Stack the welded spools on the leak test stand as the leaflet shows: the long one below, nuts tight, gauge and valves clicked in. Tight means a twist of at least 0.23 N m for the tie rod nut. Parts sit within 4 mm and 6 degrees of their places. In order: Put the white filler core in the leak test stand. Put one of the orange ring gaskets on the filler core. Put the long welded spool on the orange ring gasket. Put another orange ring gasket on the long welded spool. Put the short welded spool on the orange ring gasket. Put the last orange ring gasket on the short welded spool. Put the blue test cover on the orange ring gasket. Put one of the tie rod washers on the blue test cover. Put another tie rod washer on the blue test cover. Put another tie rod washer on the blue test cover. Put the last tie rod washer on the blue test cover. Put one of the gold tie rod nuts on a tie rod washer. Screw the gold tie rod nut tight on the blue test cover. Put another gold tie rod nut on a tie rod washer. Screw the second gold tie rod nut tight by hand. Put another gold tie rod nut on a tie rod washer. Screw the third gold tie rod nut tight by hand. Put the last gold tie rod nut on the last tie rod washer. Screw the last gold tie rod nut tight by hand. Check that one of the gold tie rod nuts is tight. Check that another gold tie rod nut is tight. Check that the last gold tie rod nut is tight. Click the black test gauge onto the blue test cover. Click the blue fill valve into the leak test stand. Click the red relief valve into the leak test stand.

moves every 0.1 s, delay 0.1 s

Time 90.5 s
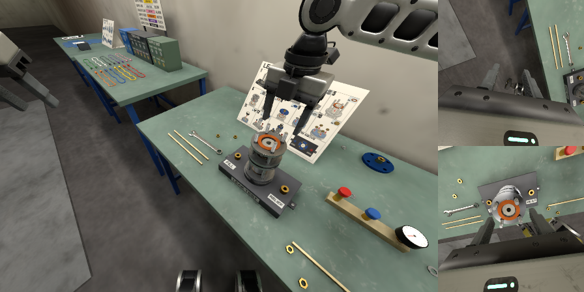C546 R543555324501600501570500429090e603514287 L402544320495596527598500521048e374516246 E500546

R559494499505501494500
R563508498506501493500
R564518498507501493500
R563524499507501492500
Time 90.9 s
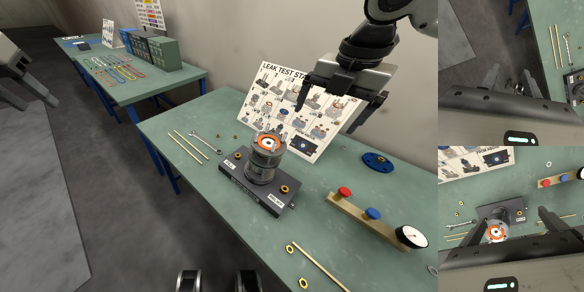C546 R566556323509599509570500428110e614517276 L402544320495596527598500521048e373516246 E500546

R561527500507501492500
R559529501507501492500
R559531502507501492500
R558532504507501492500
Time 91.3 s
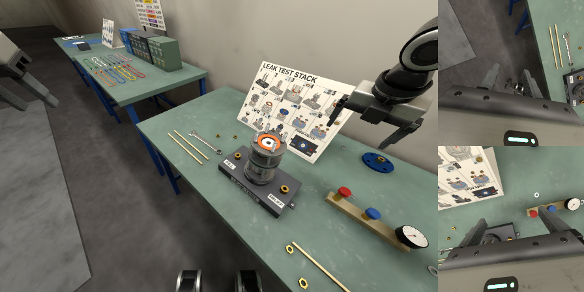C546 R593568324520596519568500427110e625525259 L402544320495596527598500521048e373516246 E500546

R558533506507501492500
R558533508507501492500
R557533510507501492500
R556534512507501492500
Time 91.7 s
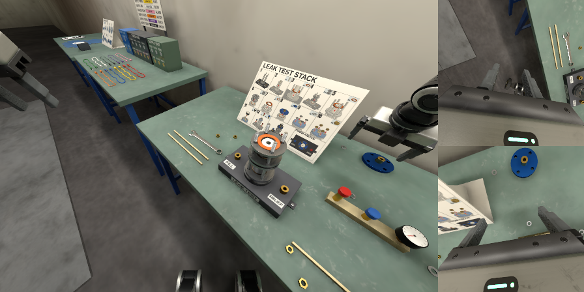C546 R619583327532591528567500426110e629531246 L402544320495596527598500521048e373516246 E500546

R556534514508501493500
R555533517508501493500
R554532520507501492500
R551530524506501493500e496503523
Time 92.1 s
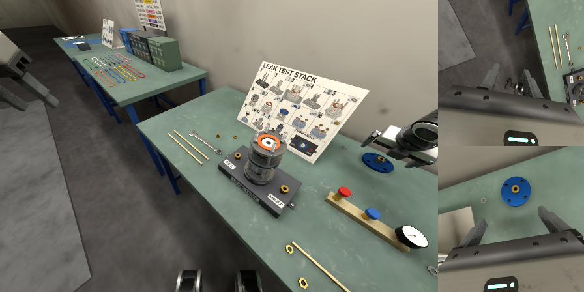C546 R647599334543582538566499425110e629534245 L402544320495596527598500521048e373516246 E500546

R546527524506501494500e495502528
R533518520e494503525
R520509514502500498500e495506517
R508504508
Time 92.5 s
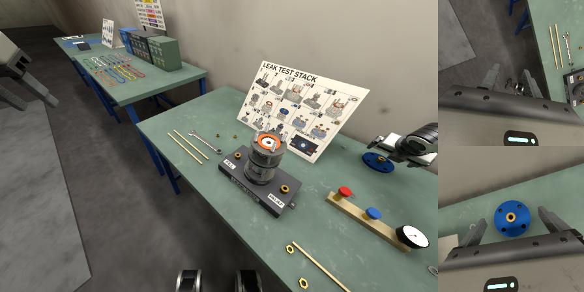C546 R662607342548578541566499425110e627534253 L402543320494596526598500521048e373516246 E500546

R502501503
hold
hold
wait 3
R498507502501500500500
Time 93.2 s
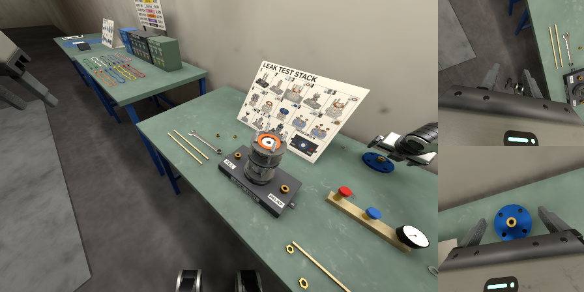C546 R663608343548577542566499425110e627535255 L402543320494596527598500521048e374516246 E500546

R496514502
R497521501
R499522501
R500518501
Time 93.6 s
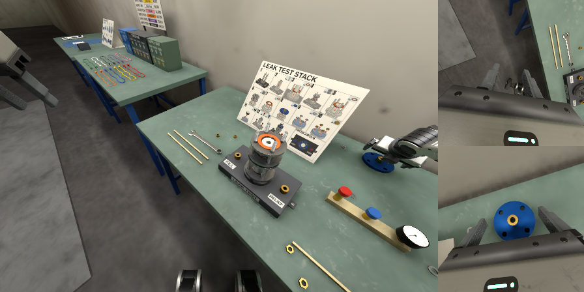C546 R662613344548577542566500425110e626537258 L402543320494596527598500521048e374516246 E500546

R500511500
hold
R500501499
hold
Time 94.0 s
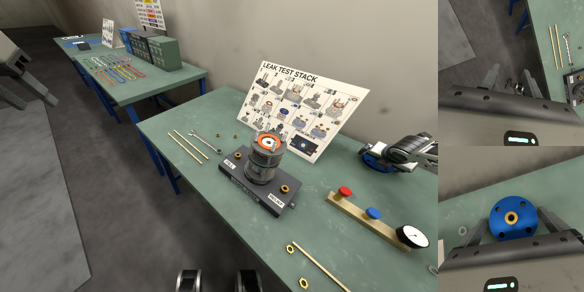C546 R662619344548577542566500425110e625539260 L402543320494596527598500521048e374516246 E500546

R501500500501501500460
R501500500501500500460
R500500500500500500460
R500500500500500500490
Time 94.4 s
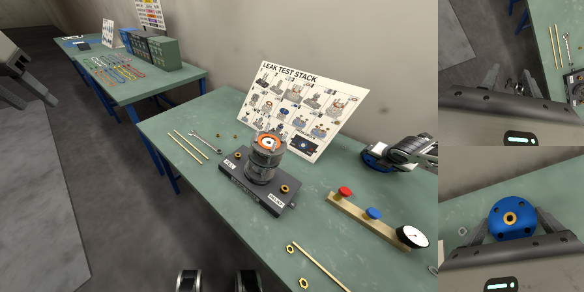C546 R662619344549576543565501424100e625539260 L402543320494596527598500521048e374516246 E500546

R500500501500500500490
R500500500500500500490
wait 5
R499495500
R497489499
R490481494
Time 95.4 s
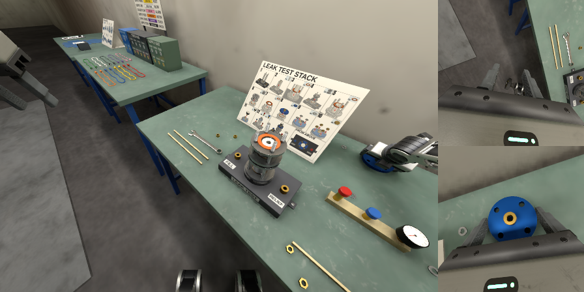C546 R661618343549576542565501424100e625538258 L402543320494596527598500521048e373516246 E500546

R481475487
R470472483500499500500
R462472481
R458471482
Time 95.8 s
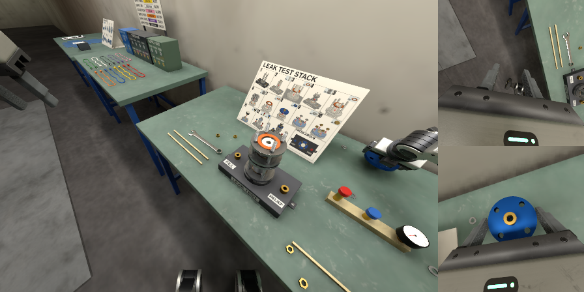C546 R651607337548576543566500425100e629534247 L402543320494596527598500521048e373516246 E500546

R457469484
R457467487
R457467490500499500500
R456466493
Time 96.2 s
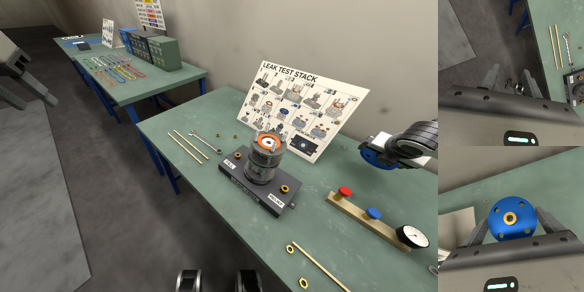C546 R635595331548576543566500425100e630533241 L402543320494596527598500521048e373516246 E500546

R456466494499499500500
R456466497
R455467498500499500500e495492521
R455467499e494490525
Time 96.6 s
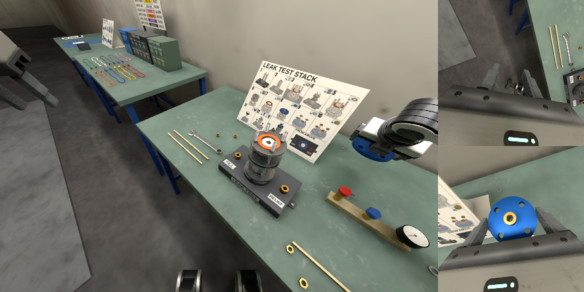C546 R616581328548577543567500426100e630532244 L402543320494596527598500521048e373516246 E500546

R455467500e492488531
R454468501500499500500
R453469502
R452471502
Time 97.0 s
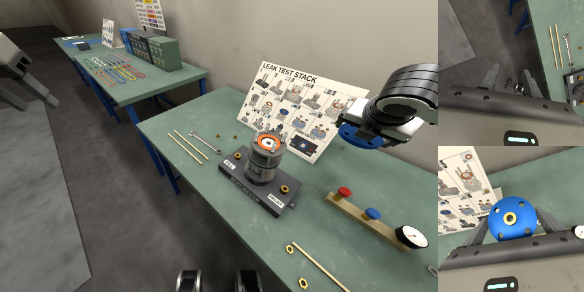C546 R596567328547576544568500427100e626527257 L402544320494596527598500521048e373516246 E500546

R450472503500499500500e476481542
R449475503e470471540
R448479502500499500500e465462535
R448484501e460458530
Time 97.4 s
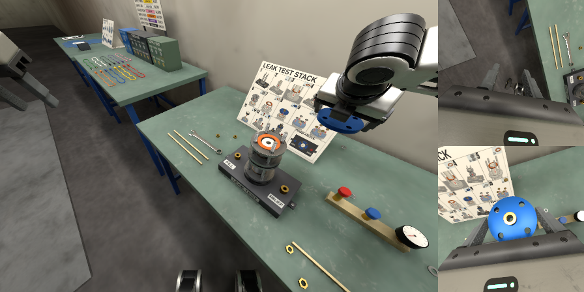C546 R572554328547577544569500427100e611514279 L402544320494596527598500521048e373516246 E500546

R447489499e456459525
R447498497500499500500e452462521
R449507495e450466517
R457515493e454473512
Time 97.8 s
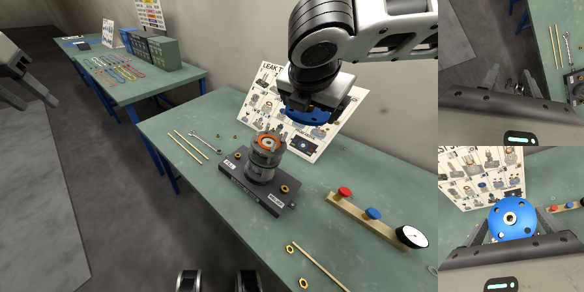C546 R552551328546577545569500428100e596500287 L402544320494596526598500521048e373516246 E500546

R467519493e463487511
R480516495e478499509
R491511497e491503506
R498505499e498502502
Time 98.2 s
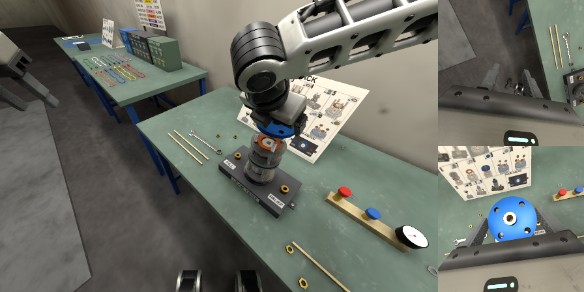C546 R536559325546577545570500428100e579494292 L402544320494596527598500521048e374516246 E500546

R499501500500499500500
hold
hold
hold
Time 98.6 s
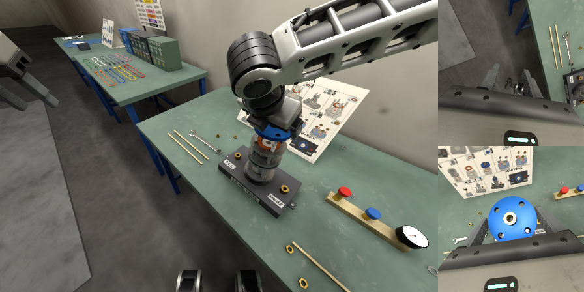C546 R536560325546577545570500429100e579494292 L402544320494596527598500521048e373516246 E500546

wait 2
R500500499
R501501499500501500500
R501503499
R500504499500501500500
R500504499
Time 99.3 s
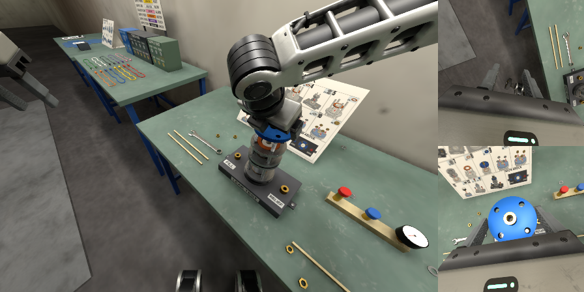C546 R536562325546577544569500428100e579495293 L402544320494596527598500521048e373516246 E500546

R500504500
R500504500
R500504500
R500504499
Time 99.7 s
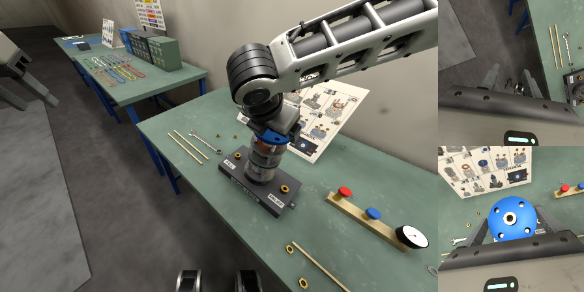C546 R536563325546577544569500428100e578496293 L402544320494596527598500521048e373516246 E500546

R500504499
hold
R500500500
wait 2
R500508500
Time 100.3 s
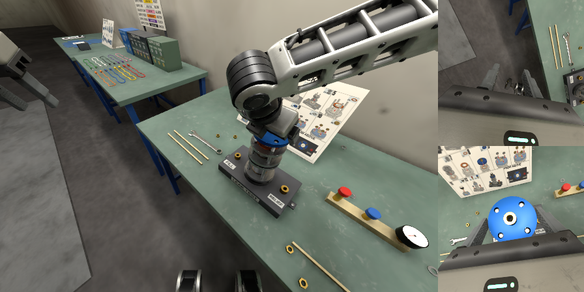C546 R536565325546577544569500428100e578497294 L402544320494596527598500521048e373516246 E500546

R500517500
R500515500
R500508500
R500503500
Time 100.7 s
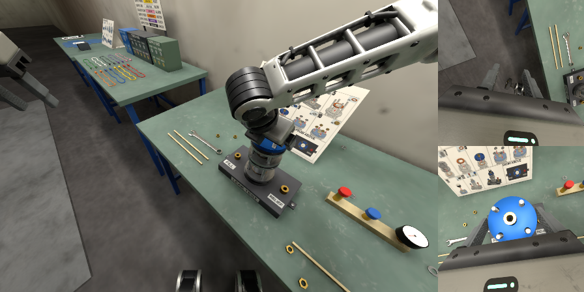C546 R536570325546577544569500428100e577500296 L402544320494596527598500521048e373516246 E500546

R500501500
hold
hold
R500501500500500500514
hold
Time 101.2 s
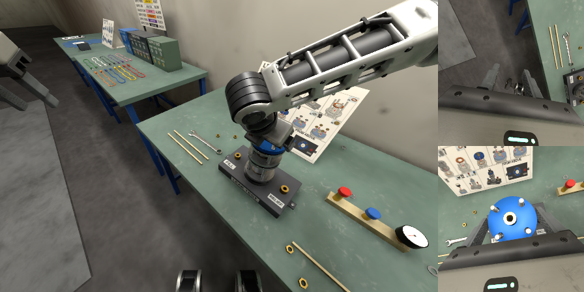C546 R536571325546577545569500428100e577500296 L402544320494596527598500521048e373516246 E500546

hold
hold
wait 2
R500494500
R500486500
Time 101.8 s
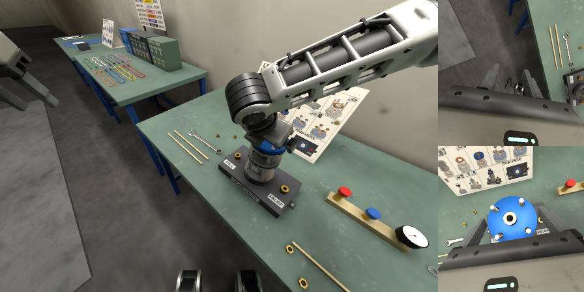C546 R536571325546577545569500428110e577500296 L402544320494596527598500521048e373516246 E500546

R501474500
R503464500e507481487
R512459501e515480481
R524461503500499499460
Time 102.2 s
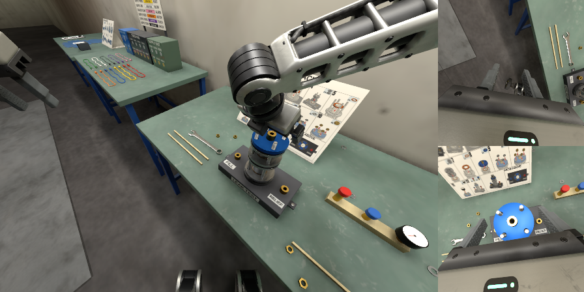C546 R537561325546577545569500428110e579495292 L402544320494596527598500521048e373516246 E500546

R540476507500498499460
R552495510501497499460
R557513511501496499462
R557525511501495499500e547525472
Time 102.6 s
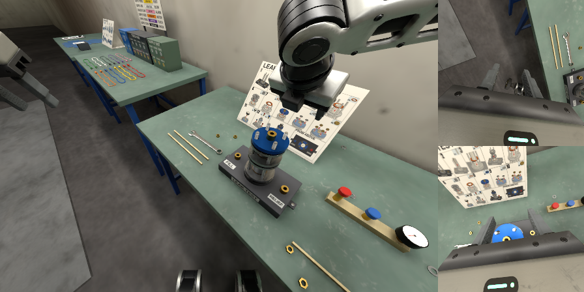C546 R556551328545576547572500431053e602497279 L402544320495596527598500521048e373516246 E500546

R555532512501495498500
R553536512501495498500
R552539511501495499500e534542471
R551540511502496499500e530547470
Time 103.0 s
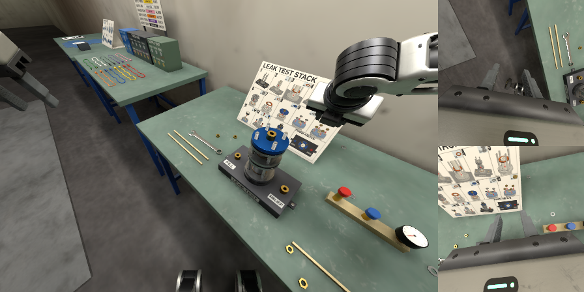C546 R581565334543575551577499436039e619512267 L402544320495596527598500521048e373516246 E500546

R550542511502496499500e523542470
R549543512501495499500e516533472
R549543512502495499500
R548544511502495499500
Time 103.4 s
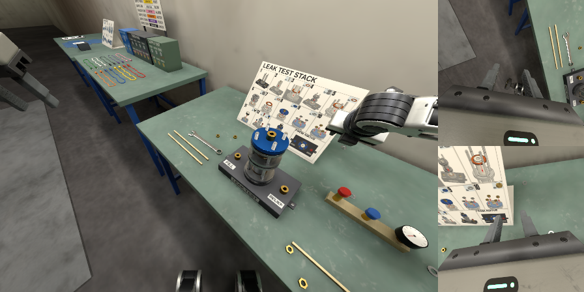C546 R600582338540573555581499441039e626525257 L402544320495596527598500521048e373516246 E500546

R547544511502496499500
R546544512501496499500
R544539514501496499500e499512503 Le500499500
R540533518501497500500e497511509
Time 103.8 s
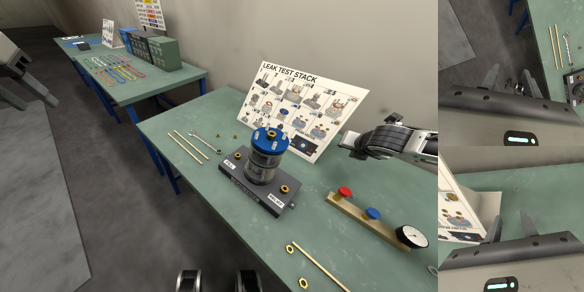C546 R623603344538571559585499447039e628532252 L402544320495596527598500521048e373516246 E500546

R532522524501498500500
R525510532
R521503534
R518500533
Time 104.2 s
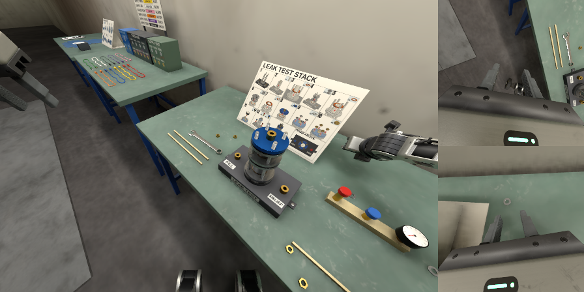C546 R636611353536571560586499449039e625534259 L402544320494596527598500521048e373516246 E500546

R513499526
R507498518
R503499509
hold
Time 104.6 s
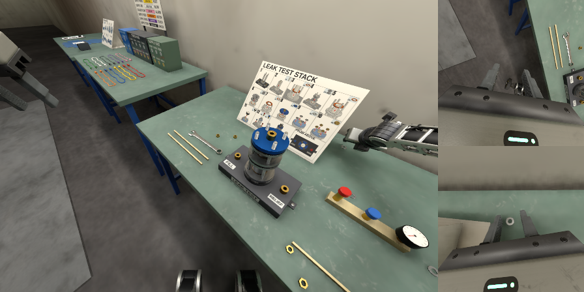C546 R643611364536571560586499449039e621535269 L402544320494596527598500521048e373516246 E500546

hold
hold
hold
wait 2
R498505501
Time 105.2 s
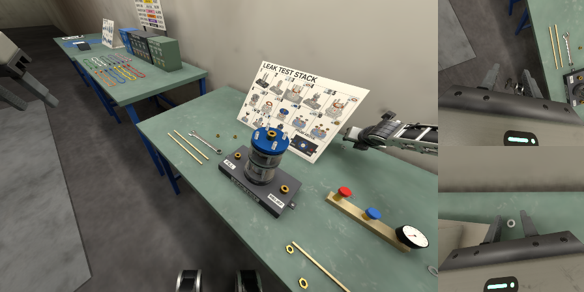C546 R643611365536571561586499449039e620535270 L402544320494596527598500521048e373516246 E500546

R497511502
R497516503501500501500
R498518503
R498514502
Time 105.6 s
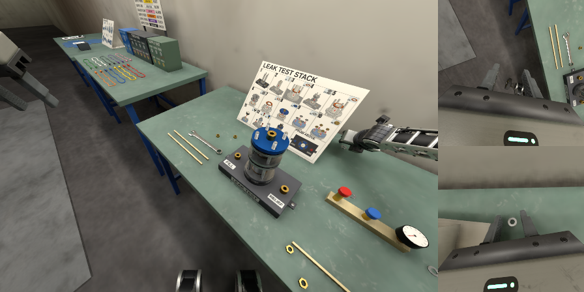C546 R642617366536571561586500449039e619537272 L402544320494596527598500521048e374516246 E500546

R499507501
R500503500
hold
hold
